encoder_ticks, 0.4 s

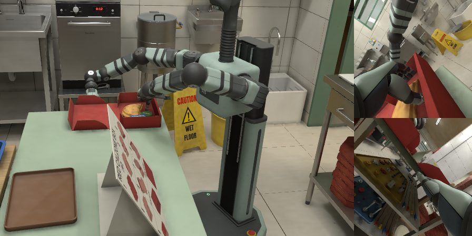R joints 87 66 47 49 -32 -77 -90, 493 -437 793, 16 40 -90, 32 84 43, 25, tips 47 87 63, 22 121 81, 4 129 86, -15 122 82. L joints 115 -1 59 99 -4 -16 -77, 330 -215 886, -10 -32 -94, 27 90 -33, 55, tips 13 -6 104, 18 -74 105, 3 -74 105, -10 -74 102. Torso joints 623. Base. Camera 1161 1317 1674, -49 -75 -44, -85 53 5
3043,2796,2582,2610,1687,1173,1022,25,47,87,63,22,121,81,4,129,86,-15,122,82,3355,2032,2718,3179,1997,1867,1176,55,13,-6,104,18,-74,105,3,-74,105,-10,-74,102,623,0,0,2048

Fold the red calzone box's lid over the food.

3137,2783,2475,2682,1663,1241,1052,26,46,87,63,22,123,80,4,129,86,-15,122,82,3330,2022,2711,3165,1998,1870,1161,56,12,-5,104,18,-74,105,3,-74,105,-10,-74,102,621,0,0,2048
